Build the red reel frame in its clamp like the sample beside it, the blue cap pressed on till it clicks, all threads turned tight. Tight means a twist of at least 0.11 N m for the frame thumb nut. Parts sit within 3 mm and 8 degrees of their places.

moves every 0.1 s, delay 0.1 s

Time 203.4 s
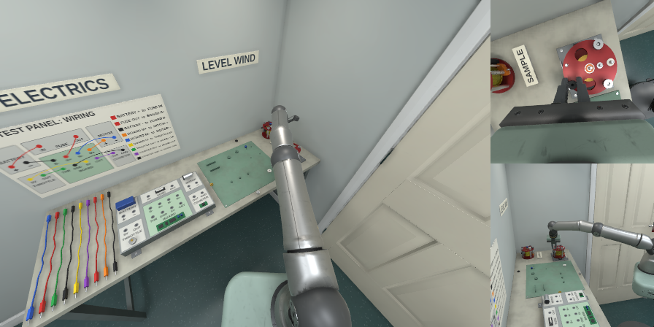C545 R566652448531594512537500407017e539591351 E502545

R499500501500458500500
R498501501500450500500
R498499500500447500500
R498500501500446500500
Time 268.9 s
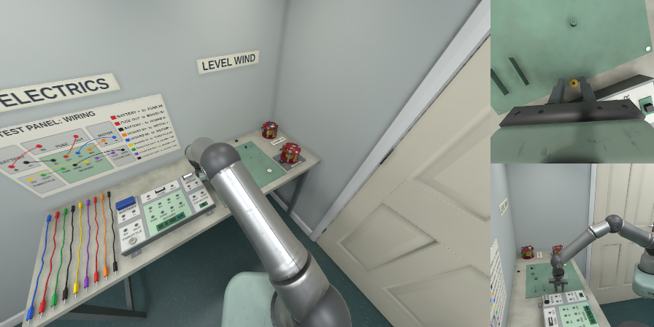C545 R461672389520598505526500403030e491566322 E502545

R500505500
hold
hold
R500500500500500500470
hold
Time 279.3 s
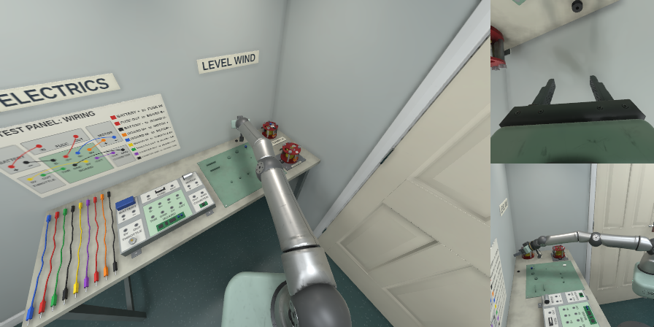C545 R494639489485547587401500483069e528604351 E502545

hold
hold
hold
R500504500
R500511500e502509500
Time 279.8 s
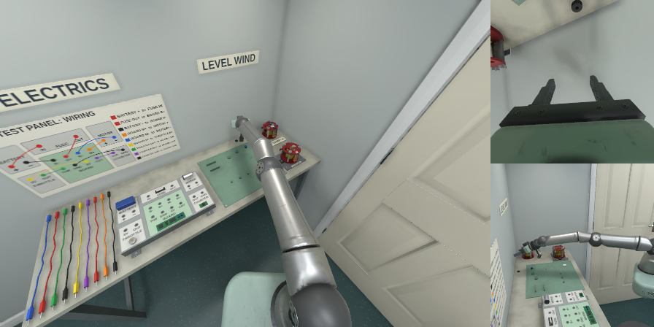C545 R494639489485547587401500483069e527605351 E502545

R500518500e502515500
R501517500e501515500
R500517500e501517499
R499518500e500519499
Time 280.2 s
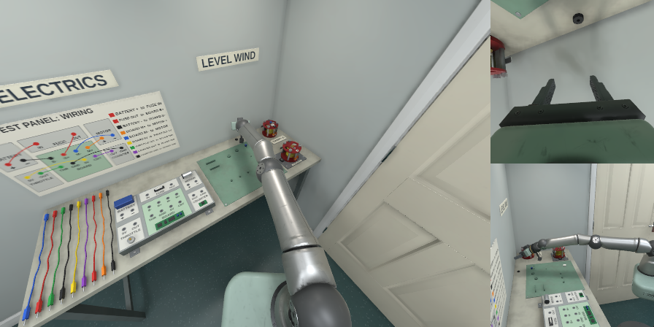C545 R494641489485547587401500483069e528607351 E502545

R500517500e500516500
R500515500e500516499
R500517500e500518500
R499519500e500518500
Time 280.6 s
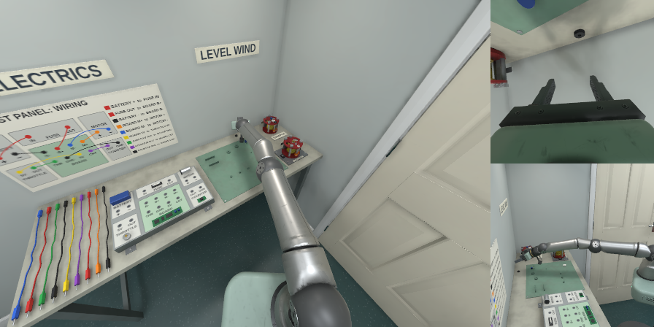C545 R494641489485547587401500483069e528606351 E502545

R500516500e500516500
R501514500e500514500
R500517500e500517499
R499519500e500519499
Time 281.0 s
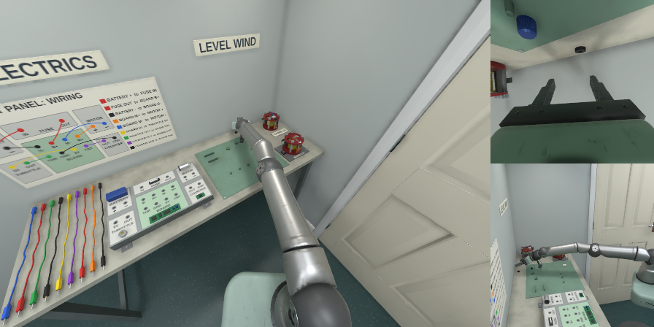C545 R494641489485547587401500483069e528605351 E502545

R500517500e501517500
R501512500e501515500
R500507500e501510500
Re500503499
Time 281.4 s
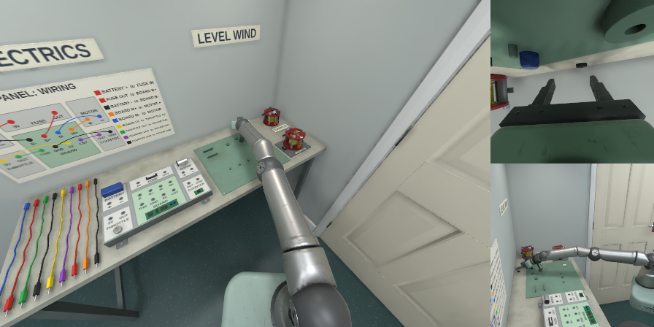C545 R494640489485547587401500483069e528605351 E502545

hold
hold
hold
R500506500
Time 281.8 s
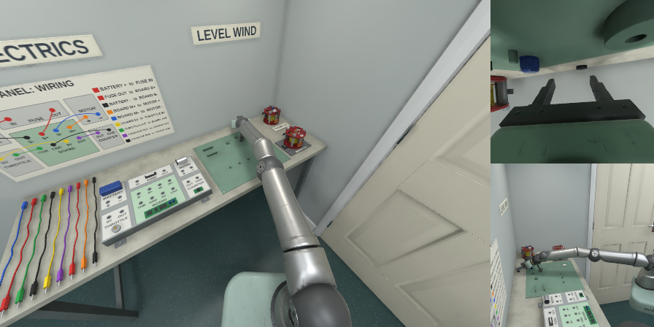C545 R494639489485547587401500483069e528604351 E502545

R500511499501499500500
R500511499
R501506500
R500504501
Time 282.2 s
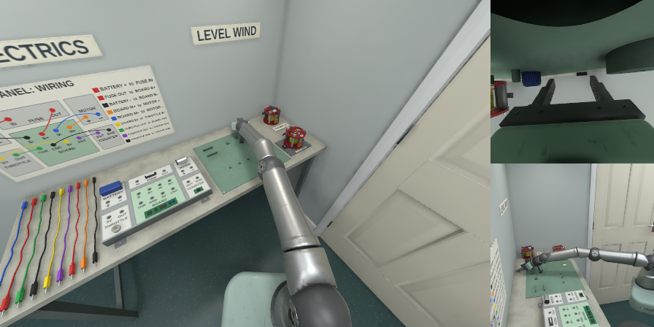C545 R494643489484546587402500482069e529605352 E502545

hold
hold
hold
R500500500500500500460
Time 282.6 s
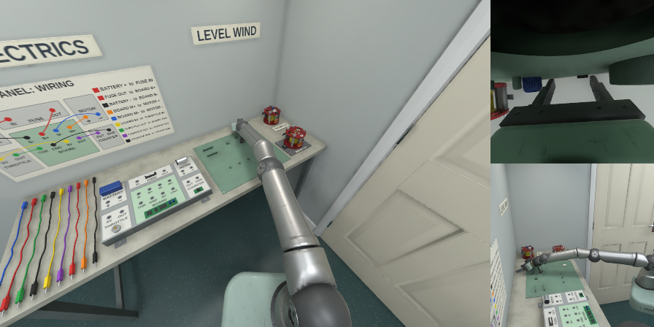C545 R494643489484546587402500482069e529605352 E502545

R500500500500500500460
R500500500500500500460
R500500500500500500471
hold
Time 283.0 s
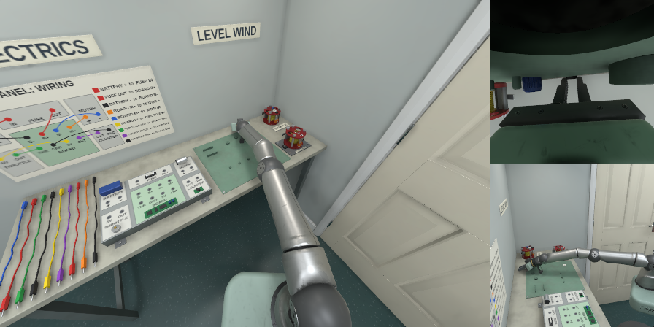C545 R494643489484546587402500482017e529605352 E502545

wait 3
R500499500
R500493500e499493500
R500486500e499485500
R500479499e500478501
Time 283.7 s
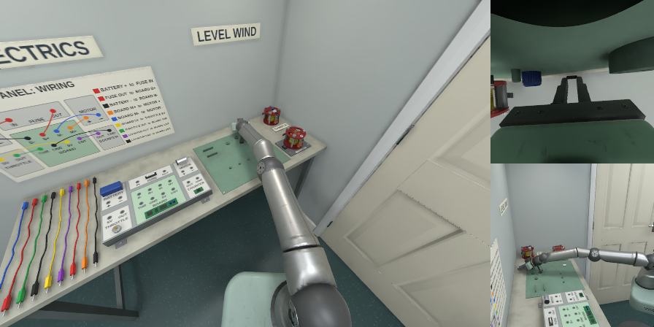C545 R494643489484546587402500482017e529605351 E502545

R500479499e501479500
R499484500e500487500
R500484500e500486501
R501488500e501488501
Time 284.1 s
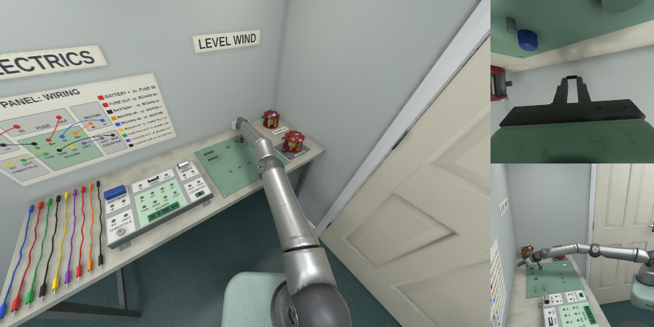C545 R494641489484547587402500482017e529603351 E502545

R500490500e500491501
R500489501e499489500
R500482500e500482501
R500481499e500480501
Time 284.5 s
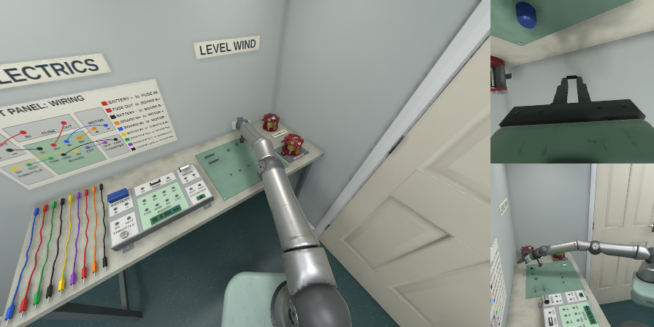C545 R494641489484546587402500482017e529604351 E502545

R500487500e500487501
R500485500e500486501
R501487500e500486501
R500489500e499489500
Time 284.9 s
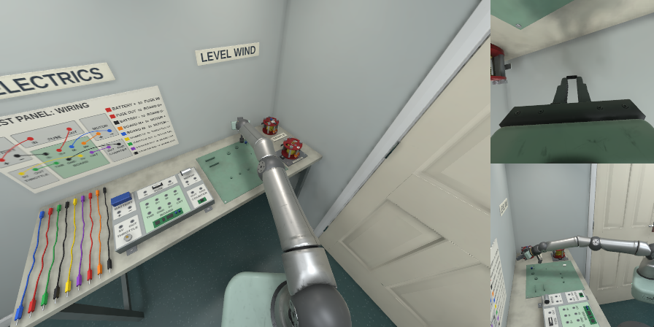C545 R494641489484546587402500482017e529604351 E502545

R500486501e499487500
R500485500e500484501
R500491499
Re499495501
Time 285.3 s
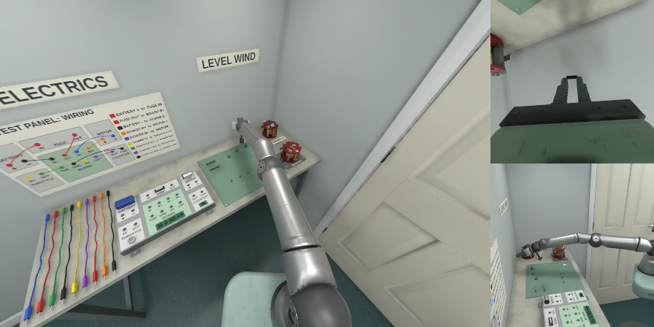C545 R494642489484546587402500482017e529604352 E502545

hold
hold
hold
hold
R505496497499501500500
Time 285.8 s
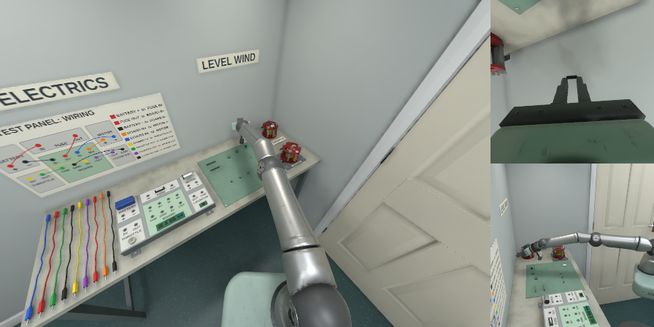C545 R494643489484546587402500482017e529604351 E502545

R512492492499503500500
R524493484499505500500
R535498478498507499500e503441488
R535500480497507500500e495454486
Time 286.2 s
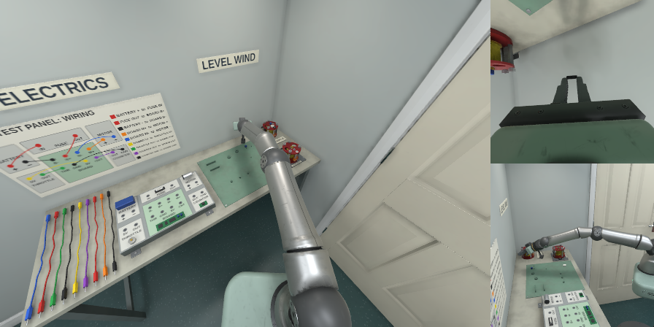C545 R501640484489547587401500488017e531584348 E502545

R527500484498506500500e490470489
R521501487499505500500e486480490
R521500487499505500500e490483491
R526501483498506500500e510480494
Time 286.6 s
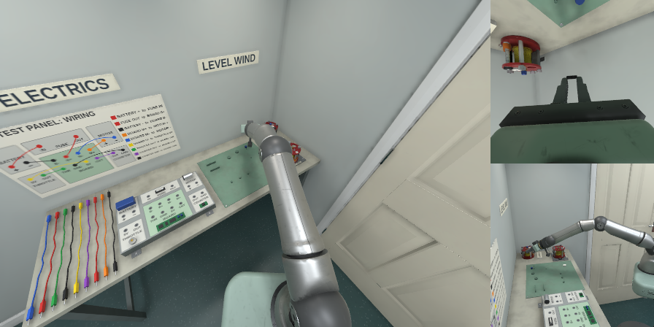C545 R512641478496549587400500495017e527576345 E502545

R534501479499507500500e529475493
R539500475499508501500e534473491
R541499473499508501500e531474489
R544499472500509500500
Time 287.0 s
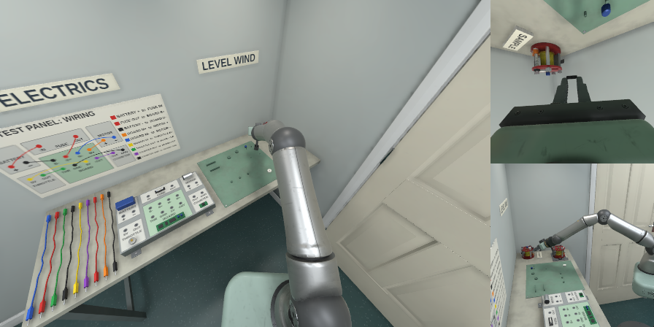C545 R528641468506551586400500507017e540563340 E502545

R545500471500509499500
R544500471500509499500
R545499471500510500500
R546499470500510500500
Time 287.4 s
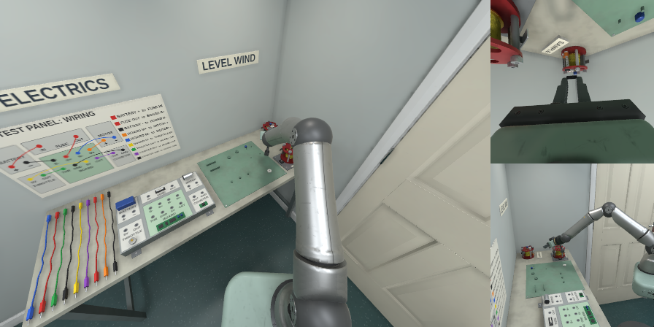C545 R546641457516550585402500519017e548556336 E502545

R545499470501509499500
R545500471502509499500
R544500471502509500500
R539501473501508500500
